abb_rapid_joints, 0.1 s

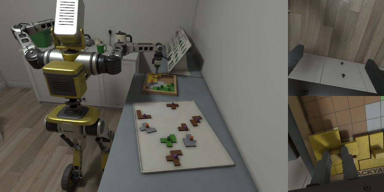R joints 90 -7 90 82 90 90 18, 446 -475 57, 1 0 -100, -100 4 -1, 19. L joints 116 48 -102 90 -73 98 -138, 469 254 195, 0 0 -100, 0 100 0, 110. Torso joints 363. Base. Camera -833 -462 644, 84 5 -54, 9 -99 4
T_ROB_R: MoveAbsJ [90.3,-7.5,90.4,81.9,90.2,89.7,17.7], vmax, fine, tool0;
T_ROB_R: g_MoveTo 18.8;
T_ROB_L: MoveAbsJ [116.1,47.7,-101.6,90.2,-72.6,97.9,-138.1], vmax, fine, tool0;
T_ROB_L: g_MoveTo 110.0;
Set_torso [363.0];
Set_base [0.0,0.0,0.0];

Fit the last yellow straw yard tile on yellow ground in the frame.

T_ROB_R: MoveAbsJ [89.6,-7.5,90.9,81.9,90.8,89.1,17.7], vmax, fine, tool0;
T_ROB_R: g_MoveTo 0.0;
Set_base [-0.1,0.0,0.0];
